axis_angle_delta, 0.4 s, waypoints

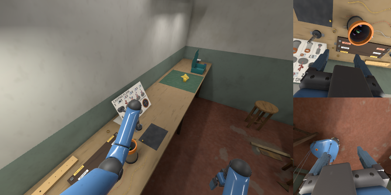R 369 -402 121, 0 0 -100, 0 -100 0, 94. L 660 124 255, 14 22 -97, -85 53 0, 81. Base. Camera 118 2 911, 80 1 -60, 2 -100 0

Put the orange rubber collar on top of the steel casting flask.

right position: -0.1 0.0 0.0
left position: 0.5 0.3 0.8; rotation: 0.49 -0.61 -0.62 0.9; gripper: 9.4
base: 0.0 0.0 0.0
